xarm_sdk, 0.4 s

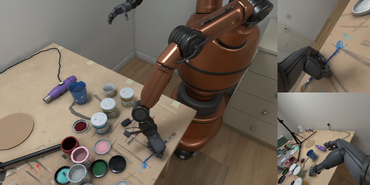R 526 -119 312, 30 89 -35, 91 -38 -18, 81, tips 13 -10 103, 18 89 104, 3 90 105, -11 90 102. L 463 479 -2, 1 0 -100, 52 -85 1, 8, tips 14 -21 90, 16 -46 92, 5 -36 62, -9 -34 55. Camera 599 828 784, -13 -67 -74, -98 19 0
right.set_servo_cartesian([525.9, -119.1, 312.4, -152.2, -66.7, 41.4])
right.set_gripper_position(850)
right.move_thumb(12.5, -10.3, 103.3)
right.move_index(17.8, 89.0, 104.3)
right.move_middle(3.3, 89.6, 105.3)
right.move_ring(-10.6, 89.9, 102.2)
left.set_servo_cartesian([463.2, 479.2, -2.4, 179.4, -0.5, 31.5])
left.set_gripper_position(81)
left.move_thumb(13.8, -20.7, 90.3)
left.move_index(15.6, -45.6, 91.6)
left.move_middle(5.3, -36.5, 62.3)
left.move_ring(-8.5, -33.8, 55.4)

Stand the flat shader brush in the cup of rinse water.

right.set_servo_cartesian([525.8, -119.1, 312.5, -152.2, -66.7, 41.4])
left.set_servo_cartesian([463.2, 478.9, -2.5, 179.4, -0.5, 31.5])
left.set_gripper_position(0)
left.move_thumb(14.9, -27.8, 88.3)
left.move_index(16.8, -40.0, 88.7)
left.move_middle(5.3, -36.5, 59.3)
left.move_ring(-8.5, -33.8, 52.4)
